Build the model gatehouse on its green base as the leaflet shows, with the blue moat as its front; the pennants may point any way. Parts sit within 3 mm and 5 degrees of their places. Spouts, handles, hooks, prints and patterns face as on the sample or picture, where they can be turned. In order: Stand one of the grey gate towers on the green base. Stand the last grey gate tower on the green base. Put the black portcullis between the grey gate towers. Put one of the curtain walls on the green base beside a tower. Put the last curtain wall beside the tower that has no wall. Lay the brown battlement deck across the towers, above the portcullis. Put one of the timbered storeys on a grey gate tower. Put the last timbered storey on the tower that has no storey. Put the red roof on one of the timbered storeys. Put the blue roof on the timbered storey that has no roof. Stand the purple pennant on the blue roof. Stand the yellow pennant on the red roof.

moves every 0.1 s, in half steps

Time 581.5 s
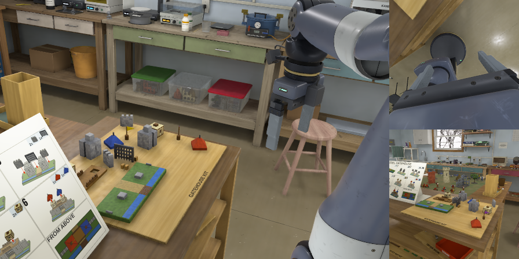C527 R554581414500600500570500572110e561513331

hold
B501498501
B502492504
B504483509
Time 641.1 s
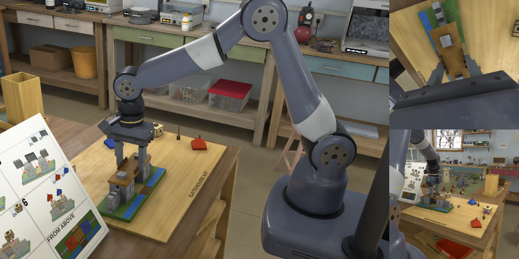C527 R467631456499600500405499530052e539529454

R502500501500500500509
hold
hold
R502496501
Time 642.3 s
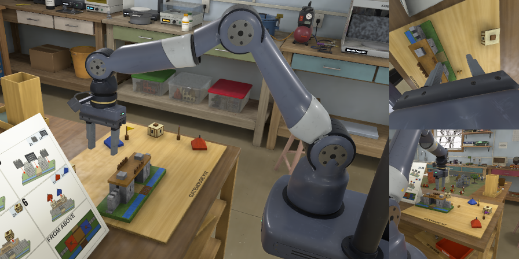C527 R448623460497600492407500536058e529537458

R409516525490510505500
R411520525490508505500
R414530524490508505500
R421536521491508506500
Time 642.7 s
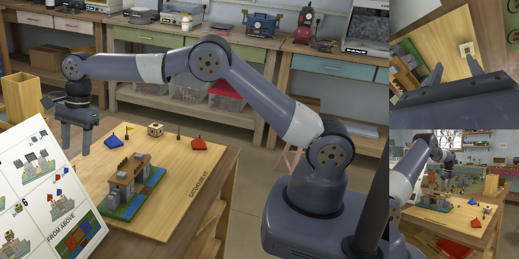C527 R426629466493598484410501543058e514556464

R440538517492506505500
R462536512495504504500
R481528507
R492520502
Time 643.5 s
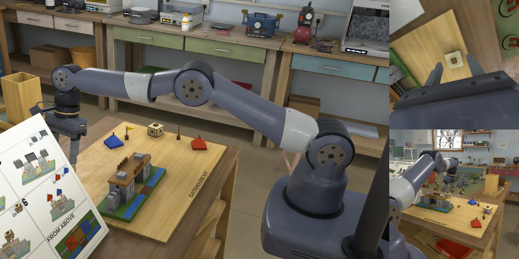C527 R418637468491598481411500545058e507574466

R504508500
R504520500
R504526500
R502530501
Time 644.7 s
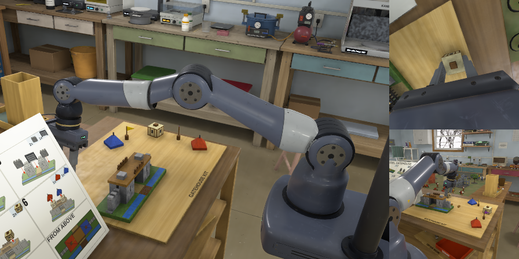C527 R418646468491598481411500545041e506576467

R503498499499500502494
hold
hold
R502498501
R502496501
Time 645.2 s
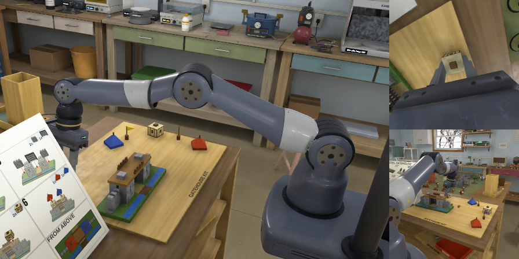C527 R418646468491598481411500545040e506575467

R506484499
R512468496
R525452487500498500500
R538442481500496500500
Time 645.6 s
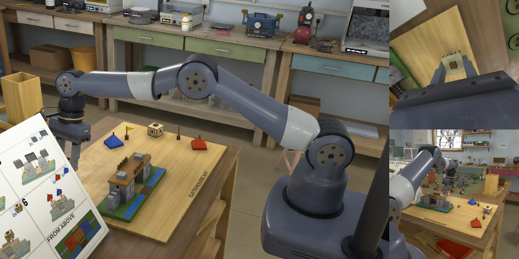C527 R422639466491598481410500544040e509569466

R556436471500494500500
R569436465500492500500
R577442461501490498500
R579446457499490497500
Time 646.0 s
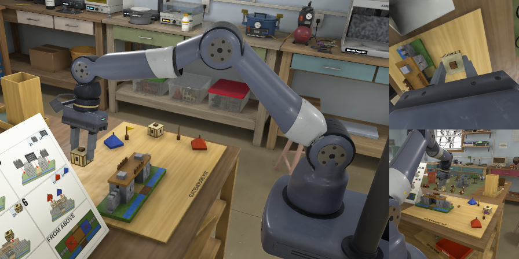C527 R434628459492598481408500539040e520548462

R582452457498492499500
R584458456498492499500
R587468455500490500500
R584478456500490500500
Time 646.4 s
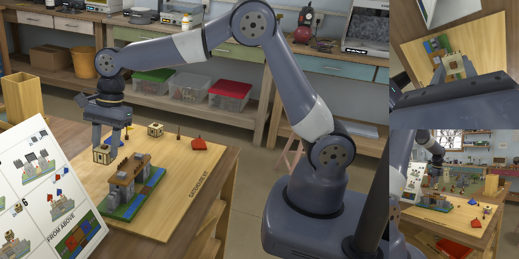C527 R454619449493598480405500532040e535532457

R571494462498492499500
R552508474
R530516486500498500500
R513516494500498500500
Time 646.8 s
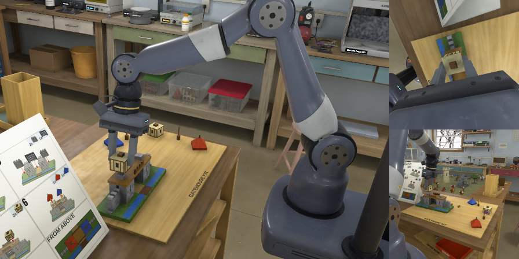C527 R464621444494598479404500529040e543526454

R504510500
hold
hold
hold
R500504500
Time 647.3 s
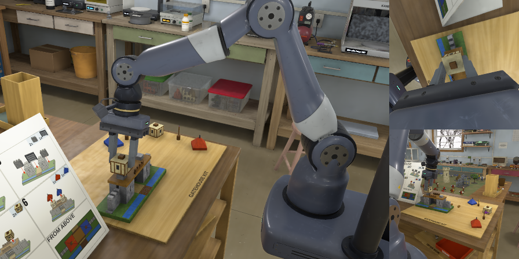C527 R464622444494598479404500529040e542527454

R500512500
R503514499
R503510499
R502508501
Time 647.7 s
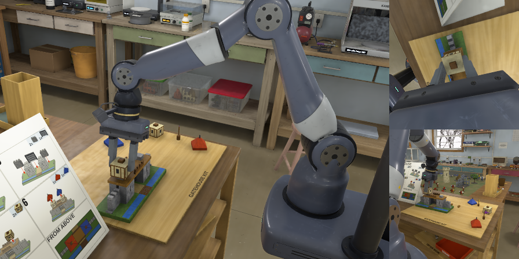C527 R464625443494598479404500529040e541527454

R502510501
R502514501
R502512501
hold
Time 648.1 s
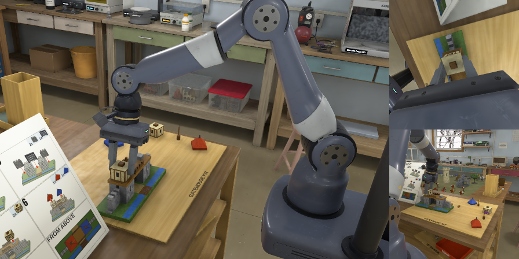C527 R464627444494598479404500529040e540528454

hold
R503502499500500500510
R503502499500500500509
hold
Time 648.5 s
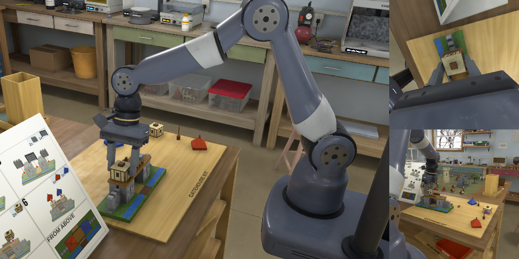C527 R464628443494598479404500529049e540528454

hold
R502494501
R502482501
R501464503
R501442506
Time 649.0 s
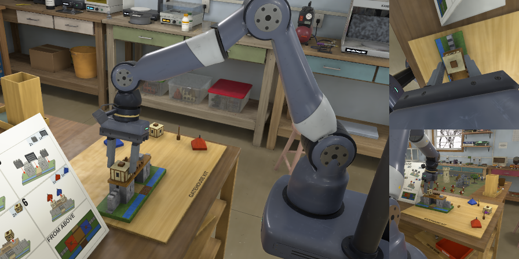C527 R464624443494598479404500529049e541527454

R505430515502500501510
R510440549503502499500
R512458583504506498500
R515480604505508496500
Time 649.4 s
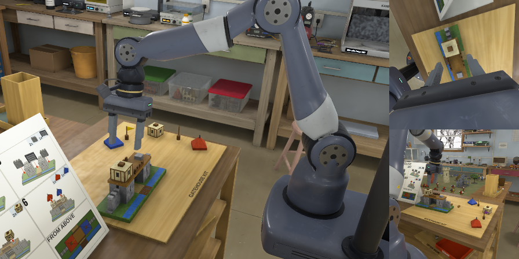C527 R465613451494598481405500530059e546524457

R516498607505508496500
R516510609507508497500
R516516607508506495500
R516520607507506497500
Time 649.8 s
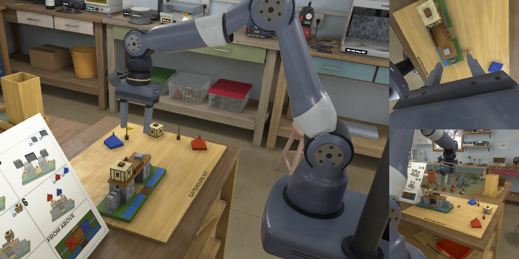C527 R468613477496599486407502536059e546526465

R514522606507508497500
R516524607507508497500
R515528604507506497500
R515530604508506498500
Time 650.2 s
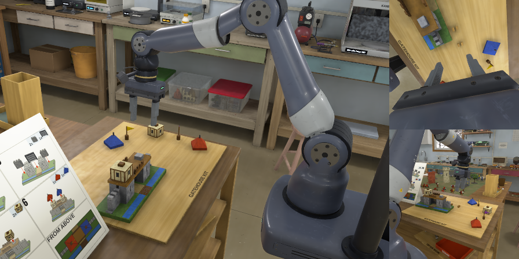C527 R470619500498600490409502541059e543530475

R514532601508508498500
R514534601508508498500
R514536601506506499500
R515540599506506499500
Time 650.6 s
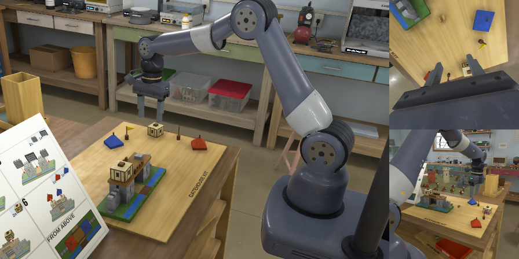C527 R473626522499600495411501546059e540536485

R515542597508506498500
R512540578506506499500
R508534555504504500500
R505526529
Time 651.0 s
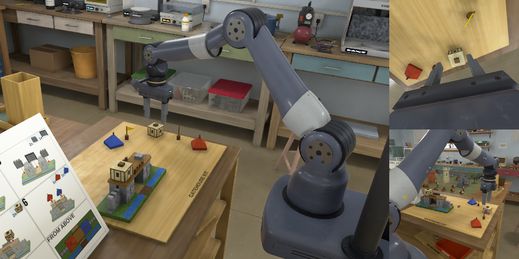C527 R475635540500600499413500550059e537544494

R503518514
hold
R503502499
hold
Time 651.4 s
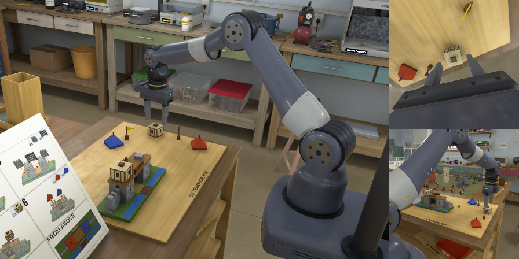C527 R475638542500600500413500550059e536545496

R501498498
R501500498
R501514498501502498500
R501530498
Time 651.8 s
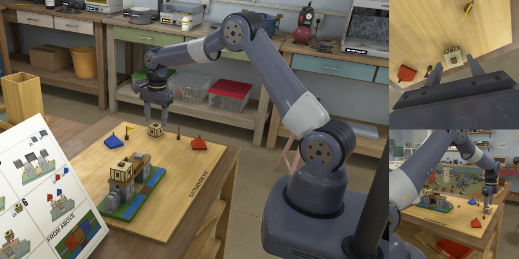C527 R475640541500600500414500550059e536546496

R501534498
R503526499500500500494
R503518499
R503510499
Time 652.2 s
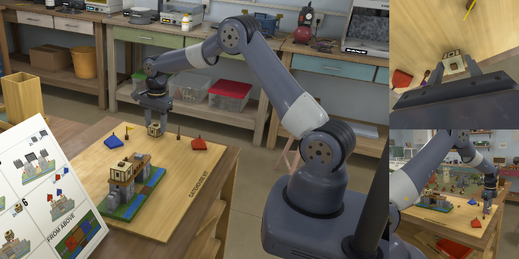C527 R475646541501600500414501551053e534548497

R502502501502500501494
hold
R501498498500500500494
hold
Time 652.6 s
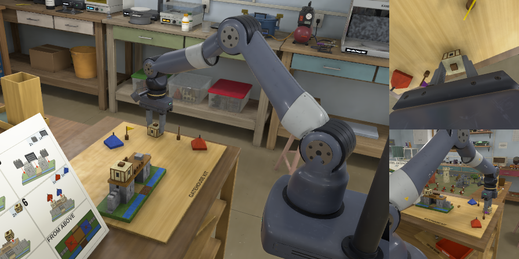C527 R475646541501600500414500551041e534548497

R501498498500500500494
hold
hold
R502498501499500502504
R503496499
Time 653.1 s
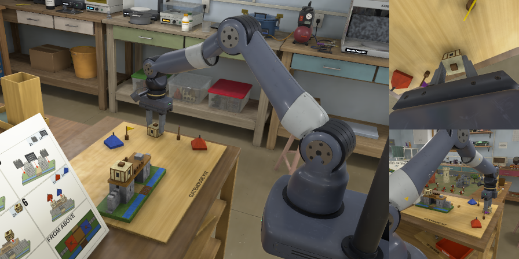C527 R475646541500600500414500551040e534548497

R501486491500498500500
R499472478
R501460458500496500500
R499456438500494500500
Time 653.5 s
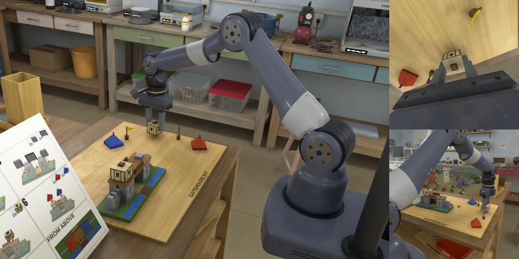C527 R475641537500600500413500549040e536544494

R496452417500492500500
R496450405500492500500
R495454402500490500500
R496456398498490499500
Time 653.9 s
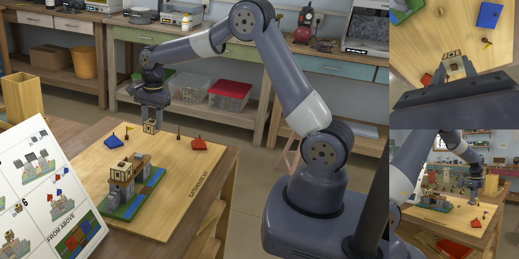C527 R474631518500600501410500543040e539535482

R496458398498490499500
R496460398500492500500
R495464395500492500500
R496468398498490499500
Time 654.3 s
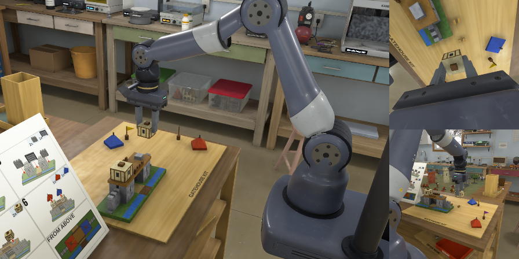C527 R473623495500600501407500537040e544528470

R495474395498490499500
R496480398499490502500
R496492412499492502500
R497502437498494499500
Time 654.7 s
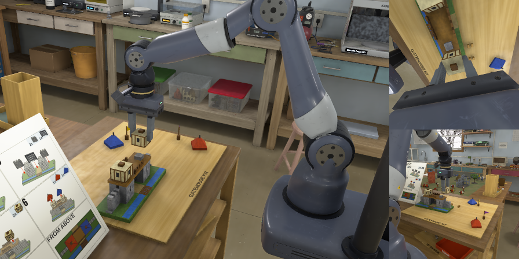C527 R472619473500600501405500530040e546525461

R499512464
R501514484
R500508496
R501502498
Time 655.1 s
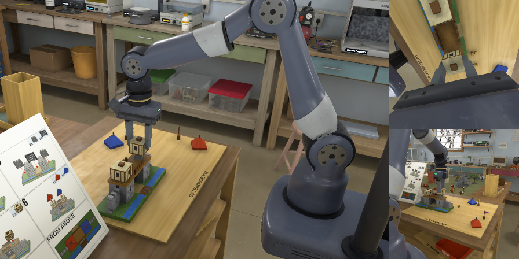C527 R471622468501600500404501529040e545525459

hold
hold
R502504501502498501500
R502510501
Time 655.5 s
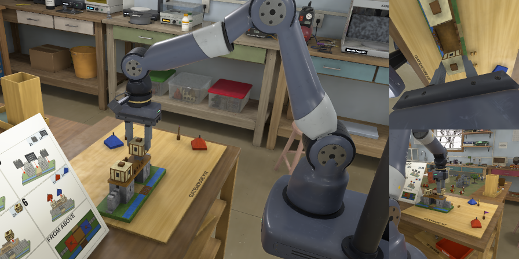C527 R471623468501600501404501528040e545525459

R503512499
R502510501
R502510501499500502500
R503510502
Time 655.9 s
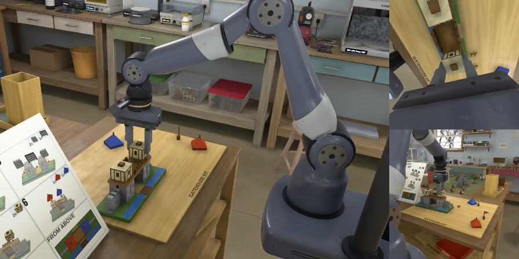C527 R471626468500600500404500528040e544526459

R503510502
R502510501
R502506501
hold
hold
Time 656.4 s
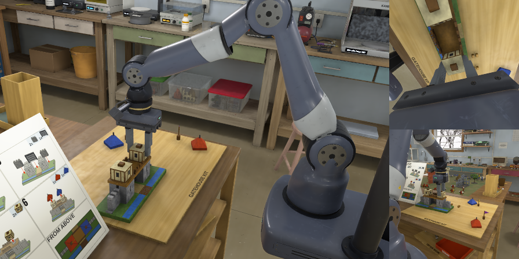C527 R471627468500600500404500528040e543526459

R503500499500500500510
R503500499500500500509
hold
hold
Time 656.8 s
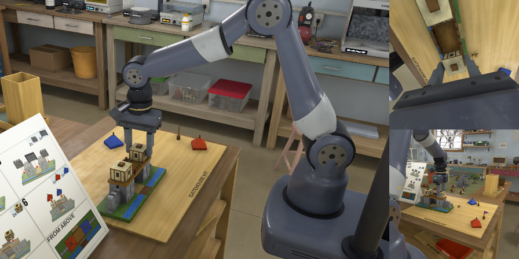C527 R471628468500600500404500528049e543527459

R502490501
R502476501
R502456504
R504436505
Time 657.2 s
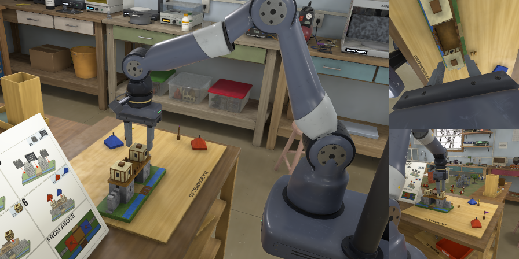C527 R471623468500600500404500528049e545525459

R518432521500496500518
R542448550500488500500
R559476572498484499500
R567498582498482499500
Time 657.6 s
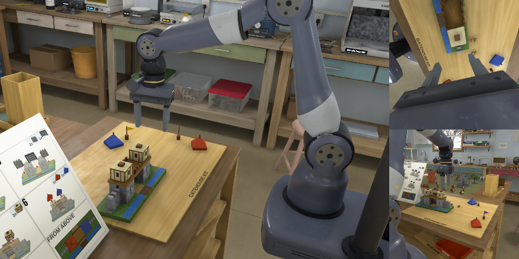C527 R480612480500600500402500520067e554521461

R567514582500482500500
R563522580500482500500
R565530581500482500500
R561534579500484500500
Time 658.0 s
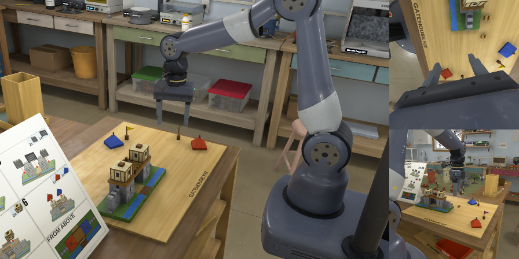C527 R492617495500600499400500508067e560519466

R563536577502484501500
R560540573502484501500
R560544573501484498500
R559548572501484498500
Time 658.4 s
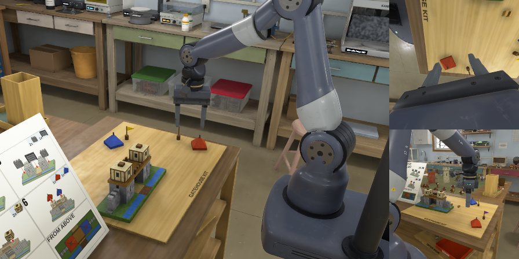C527 R507627514500600499400500494067e562520473

R551548565500484500500
R538542548500488500500
R527534531
R514524516502498501500
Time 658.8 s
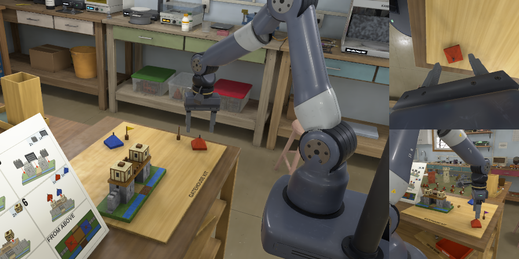C527 R514636523500600499401500487067e561522481

R506514506502498501500
R503504502
hold
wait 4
R498500499
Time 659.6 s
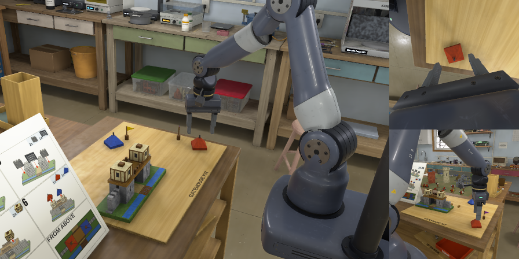C527 R514637524500600500401500486067e561523482

hold
hold
hold
R503514499
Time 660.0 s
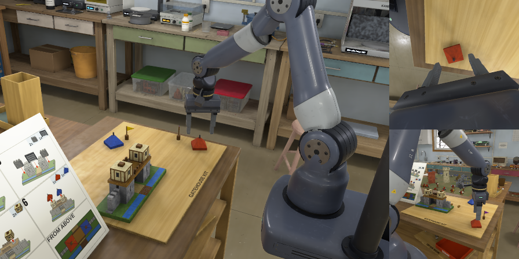C527 R514638524500600500401500486067e560523482

R501530498
R501542498
R500546500
R502538501
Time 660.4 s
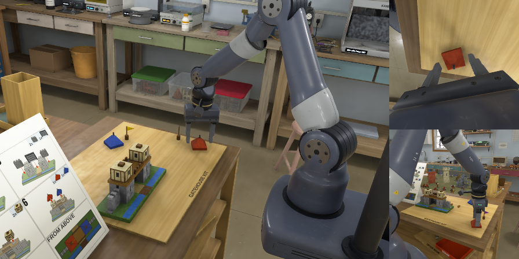C527 R514647524500600500401500486067e556526485

R503526499500500500493
R501516498
R501510498500500500493
hold
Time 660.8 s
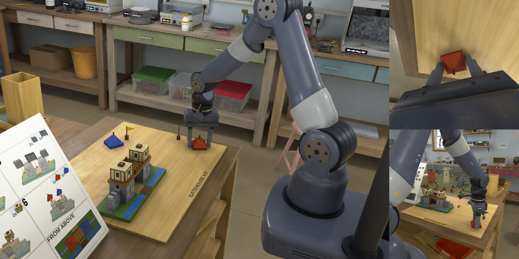C527 R514650524500600500401500486055e554528487

R502500501500500500493
hold
R500498500500500500493
hold
